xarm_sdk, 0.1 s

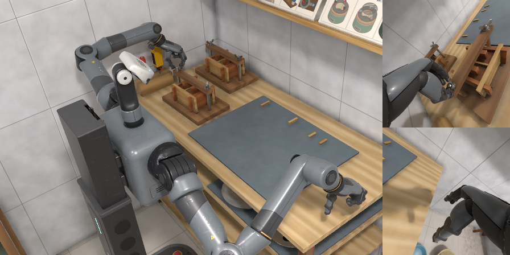R 465 -522 120, 0 0 -100, 98 -20 0, 90, tips 16 -8 123, 28 97 126, 6 101 125, -13 41 67. L 518 534 169, 0 -1 -100, -90 44 0, 22, tips 17 -28 124, 25 -66 125, 6 -66 124, -13 -40 67. Base. Camera -337 -1099 1163, 38 70 -60, 83 -55 -12
right.set_servo_cartesian([465.2, -522.4, 120.0, -179.9, 0.1, 78.2])
right.set_gripper_position(801)
right.move_thumb(16.3, -8.1, 123.0)
right.move_index(28.1, 96.6, 126.3)
right.move_middle(5.6, 101.0, 124.7)
right.move_ring(-13.1, 40.5, 66.8)
left.set_servo_cartesian([517.9, 534.3, 169.3, -179.9, -0.3, -116.2])
left.set_gripper_position(194)
left.move_thumb(16.8, -27.8, 123.7)
left.move_index(25.2, -66.1, 124.8)
left.move_middle(5.6, -66.2, 124.4)
left.move_ring(-13.1, -40.3, 66.7)
base.move(0.0, 0.0, 0.0)

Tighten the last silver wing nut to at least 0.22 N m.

right.set_servo_cartesian([464.9, -522.3, 120.2, -179.9, 0.2, 78.2])
right.set_gripper_position(803)
right.move_thumb(16.3, -8.0, 123.0)
right.move_index(28.5, 101.4, 124.9)
right.move_middle(5.6, 101.0, 124.6)
right.move_ring(-13.2, 40.3, 66.4)
left.set_servo_cartesian([517.3, 534.6, 169.3, -179.9, -0.3, -111.2])
left.set_gripper_position(66)
left.move_thumb(9.2, -31.3, 121.8)
left.move_index(25.2, -61.5, 122.8)
left.move_middle(5.6, -67.8, 124.4)
left.move_ring(-13.2, -40.3, 66.8)
